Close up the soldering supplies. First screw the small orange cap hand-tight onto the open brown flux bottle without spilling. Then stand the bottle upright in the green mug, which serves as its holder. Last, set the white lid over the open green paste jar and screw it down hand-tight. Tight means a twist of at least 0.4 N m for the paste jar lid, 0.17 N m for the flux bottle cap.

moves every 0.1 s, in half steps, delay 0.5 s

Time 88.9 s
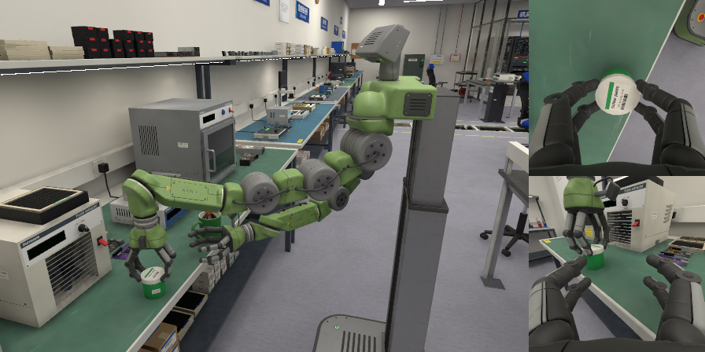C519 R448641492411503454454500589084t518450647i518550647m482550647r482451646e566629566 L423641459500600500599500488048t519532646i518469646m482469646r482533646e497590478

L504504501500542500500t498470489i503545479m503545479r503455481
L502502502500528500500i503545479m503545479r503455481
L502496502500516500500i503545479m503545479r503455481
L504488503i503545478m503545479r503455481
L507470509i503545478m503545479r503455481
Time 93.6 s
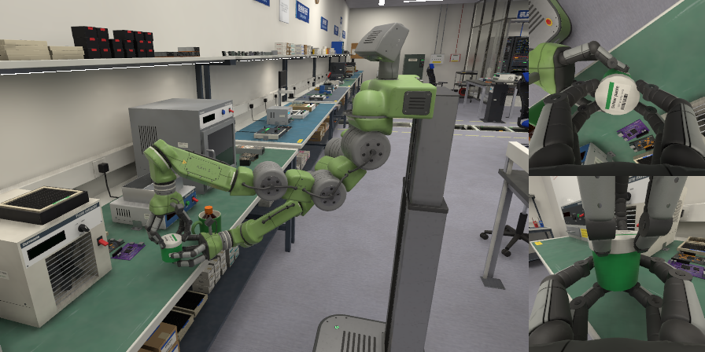C519 R431642483411504455455500589054t518465646i518535646m482504639r482494639e547614553 L430628483501600499419500441048t519533646i518469646m482469646r482533646e505585491

L504492501500512500500i504545478m504545479r504454480
Li504545478m504545479r504454480
L504492501498508500500i504545478m504545479r504454480
L504492501498510500500i504545478m504545479r504454480
Li504545478m504545479r504454480
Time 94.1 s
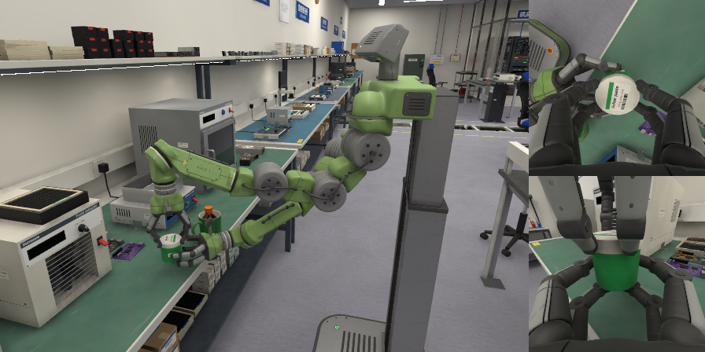C519 R431642483410503456456500590054t518465647i518534645m482504639r482494639e547614553 L430628483500600499405500470048t519533646i518469646m482469646r482534646e505586491

Li504545478m504545479r504454480
Li504545478m504545479r505454480
Li504545478m504545479r505454480
Li504545478m505545479r505454480
Rt500524494i500468492m500489494r500512494 Li504545478m505545479r505454480
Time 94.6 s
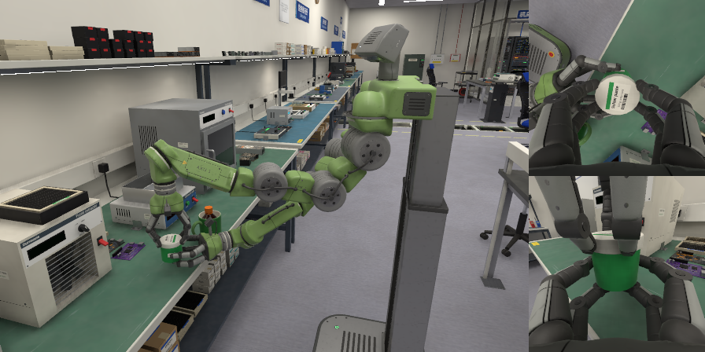C519 R431642483410504456456500590053t518464647i518534645m482504639r482494639e547614553 L430628483500600499403500474048t519533646i518469646m482469646r482534646e505586491

Rt500504499i500494500m500498499r500502499 Li505545478m505545479r505454480
Rt500499500i500500501m500501500r500499500 Li505545478m505545479r505454480
Rt500499500i500501500m500501500r500499500 Li505545478m505545479r505454480
R508492503t500499500i500501500m500501500r500499500 Li505545478m505545478r505455480
Rt500498500i500501500m500502500r500498500 Li505545478m505545478r505455480
Rt500493500i500506500m500513503r500487503 Li505545479m505545479r505455481
Rt500493499i500509500m500525505r500476505 Li505545479m505545479r505455481
Rt500496499m500528505r500474505 Li505545478m505545478r505455480
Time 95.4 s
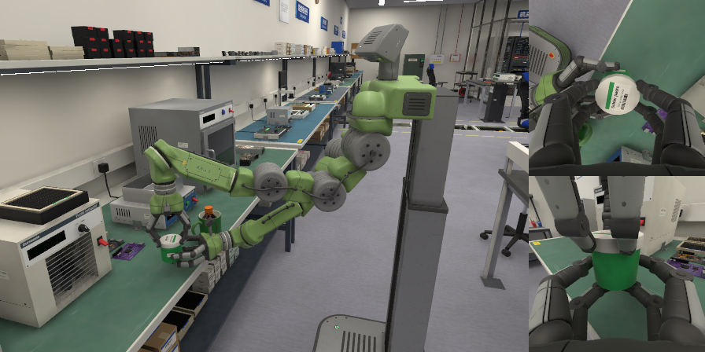C519 R431642483410504456456500590057t518463647i518536646m482506640r482493640e547614553 L430628482500600499403500475048t519533646i518469646m482469646r482533646e505586491

Rt500501499i500502500m500521503r500480503 Li505545478m505545478r505455480
R509494505t500499500i500502500m500515502r500486501 Li505545478m505545478r505455480
R518494512t500494500i500506500m500514501r500486501 Li505545479m505545479r505455481
R528492516t500492501i500507501m500512501r500488501 Li505545479m505545479r505455481
R537488517t500496500i500504500m500509500 Li505545478m505545478r505455480
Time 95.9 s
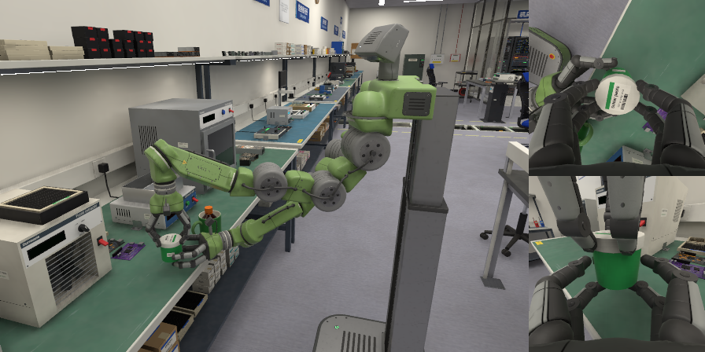C519 R431642483411504454454500589072t518456647i518543646m482522644r482476644e548615554 L430628483500600499403500477048t519533646i518469646m482469646r482533646e505586491

R543484517r500496500 Li505545478m505545478r505455480
R547488520i500499500 L504494497i505545478m505545478r505455480
R556486527 L497494476500496502500i505545479m505545479r505455481
R563482534r500499500 L487498451500490502500i505545479m505545479r505455481
R567480535 L481506430500486500500i505545478m505545478r505455480
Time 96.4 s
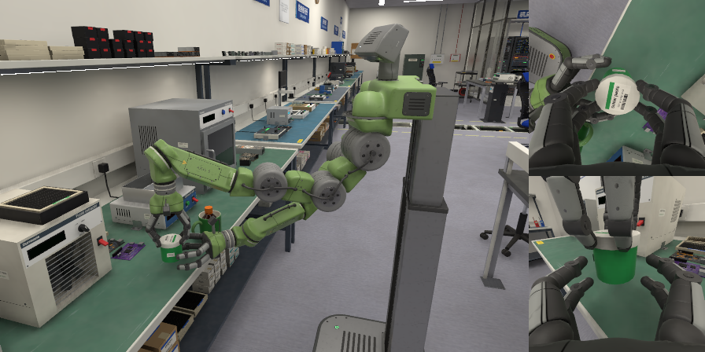C519 R433642485411504454454500589083t518451646i518550646m482545647r482454647e551621556 L430628483500600499403500477048t519533646i518469646m482469646r482533646e505586491

R563480534 L476514423502484500500i505545478m505545478r505455480
R548484526 L479522430500482502500i505545478m505545478r505455480
R533488518 L484526444500482502500i505545478m505545478r505455480
R517490510 L489530461500484502500i505545479m505545479r505455481
Re500490502 L493528475500486502500i505545479m505545479r505455481e492502489
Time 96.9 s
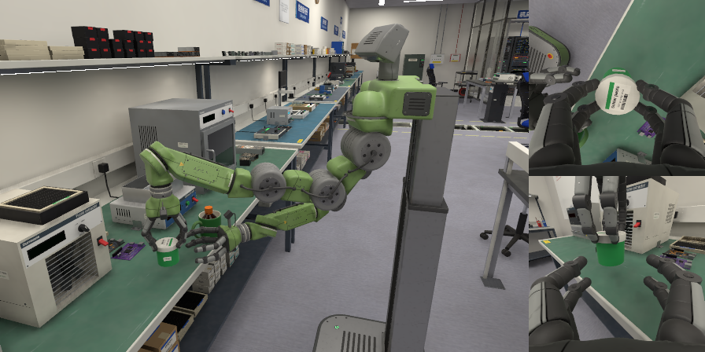C519 R445640490411504454454500589084t518450646i518550647m482550646r482451647e564629564 L429628478500600499403500474048t519533646i518469646m482469646r482533646e503586489

L498526486498488502500i505545478m505545478r505455480e495510493
L501520494498490502500i505545478m505545478r505455480e497510496
L504514497500494502500i505545478m505545478r505455480e498508498
L502506502500496502500t499477493i503536486m503536486r503464488e498500498
L504502501t500492499i502513498m502513498r502487498e496498501
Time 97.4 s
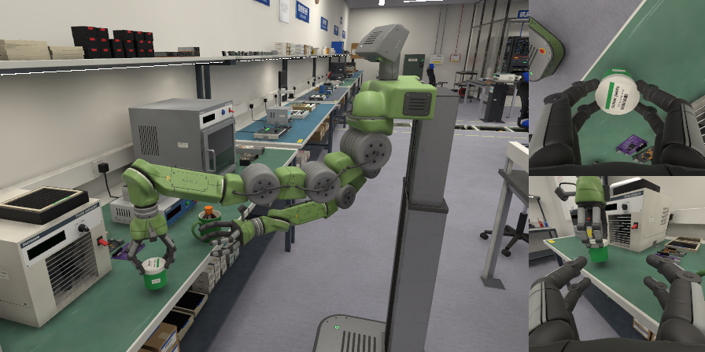C519 R456637496411504454454500589084t518450646i518550647m482550646r482450647e574629571 L423636461501600501409501459048t519533646i518469646m482469646r482534646e498583480

Lt500501500i500499500m500499500r500500501e496498501
Lt500501500i500499500m500499500r500501500
Lt500501500i500498500m500498500r500501500
Lt500501500i500498500m500498500r500501500
Lt500505500i500494500m500494500r500504500
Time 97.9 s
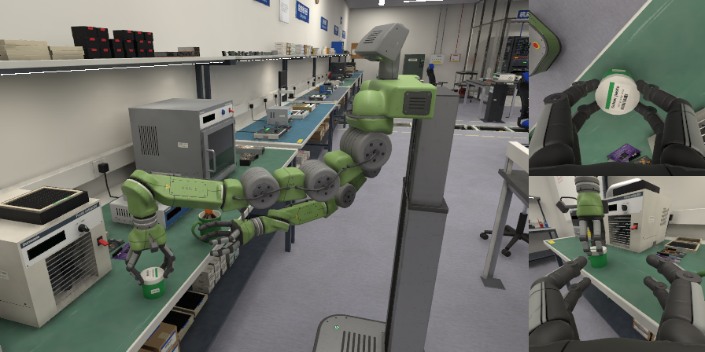C519 R456637496411504454454500589084t518450646i518550647m482550646r482450647e574628571 L422641459500600500412500453048t519533646i518469646m482469646r482534646e498586478

Lt499507500i500492500m500492500r500506500
Lt499505500i500494500m500494500
Lt500501500i500497500m500497500r500502500
L504494501t500502500i500497500m500497500r500502500
L504480501t500507500i500492500m500492500r500507500
L504462501t500508500i500491500m500491500r500508500
L504436501
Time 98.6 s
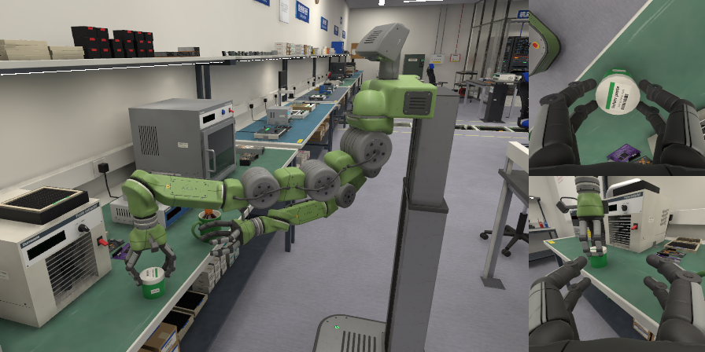C519 R456637496411503454454500589084t518450646i518550647m482550646r482450647e574628571 L422642459500600500412500453062t519540646i518462647m482462647r482539647e498586478

L504416503m500497500
L504404501
L506406501
L506426501
L504448501
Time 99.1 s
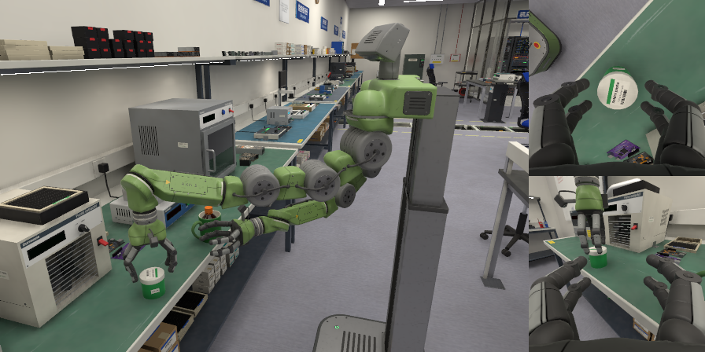C519 R456637496411503454454500589084t518450646i518550647m482550646r482450647e574628571 L422637459500600500412500453080t518548647i518452647m482452647r482548647e497584478

L504474501
hold
hold
hold
hold
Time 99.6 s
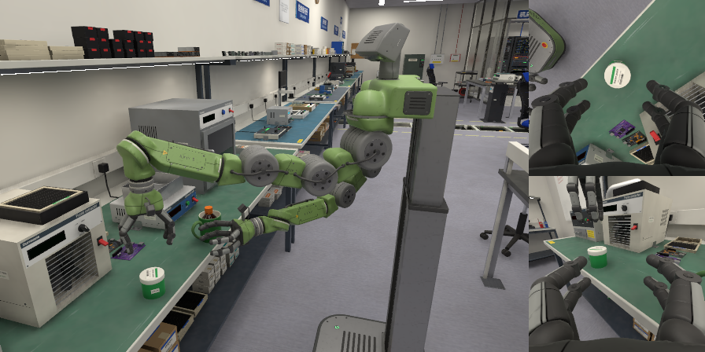C519 R456637496411503454454500589084t518450646i518550647m482550646r482450647e574628571 L423617459499600500412499453083t518550647i518450647m482450647r482549647e497570478

hold
R504500501
hold
hold
hold
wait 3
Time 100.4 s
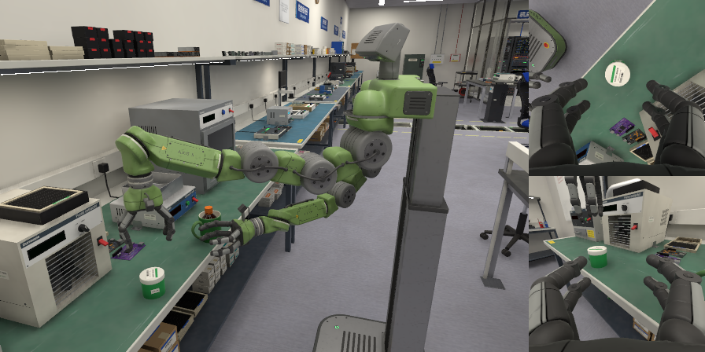C519 R456637496411503454454500589084t518450646i518550647m482550646r482450647e574628571 L423614459500600500412500453084t518550646i518450647m482450647r482549647e496567478

hold
hold
hold
hold
hold
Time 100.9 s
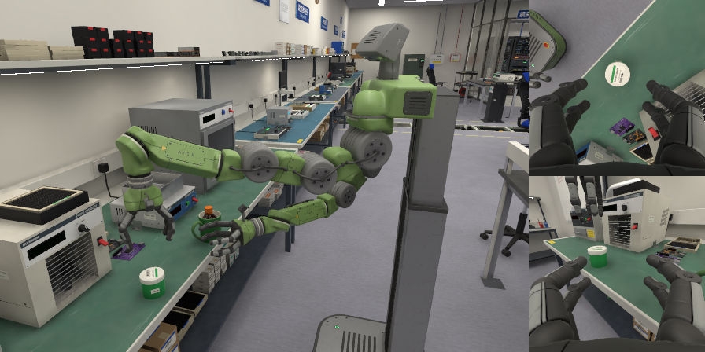C519 R456637496411503454454500589084t518450646i518550647m482550646r482450647e574629571 L423614459500600500412500453084t518550647i518450647m482450647r482549647e496567478

hold
hold
hold
hold
hold
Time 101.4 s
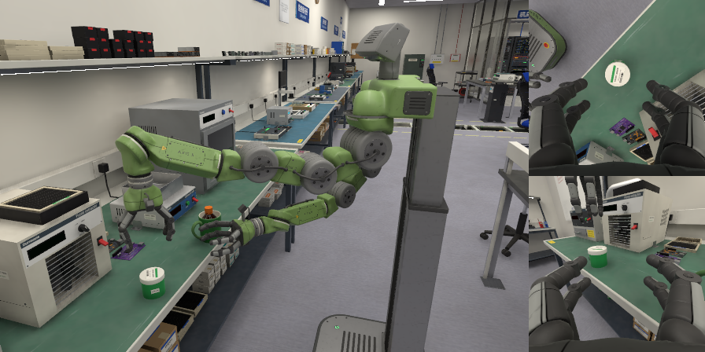C519 R456637496411503454454500589084t518450646i518550647m482550646r482450647e574629571 L423614459500600500412500453084t518550647i518450647m482450647r482549647e496567478

done
